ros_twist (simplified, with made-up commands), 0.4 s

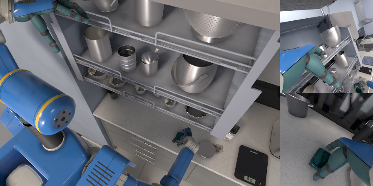R 571 -305 29, -5 26 -97, 99 16 0, 96, tips 15 -9 124, 21 102 125, 4 102 125. L 278 15 921, 26 -46 -85, -85 30 -42, 96, tips 15 12 123, 21 -106 124, 4 -106 125. Base. Camera 45 -418 1264, 44 37 -82, 59 -80 -4

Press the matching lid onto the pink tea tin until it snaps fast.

right_twist: {linear: {x: 0.000, y: 0.000, z: -0.023}, angular: {x: 0.00, y: 0.00, z: 0.00}}
right_gripper: {position: 0.096}
right_thumb: {thumb_x: 0.000, thumb_y: 0.000, thumb_z: 0.000}
right_index: {index_x: 0.000, index_y: 0.000, index_z: 0.000}
right_middle: {middle_x: 0.000, middle_y: 0.000, middle_z: 0.000}
left_twist: {linear: {x: 0.000, y: 0.000, z: 0.000}, angular: {x: 0.00, y: 0.00, z: 0.00}}
left_gripper: {position: 0.096}
left_thumb: {thumb_x: 0.000, thumb_y: 0.000, thumb_z: 0.000}
left_index: {index_x: 0.000, index_y: 0.000, index_z: 0.000}
left_middle: {middle_x: 0.000, middle_y: 0.000, middle_z: 0.000}
cmd_vel: {linear: {x: 0.000, y: 0.000}, angular: {z: 0.000}}
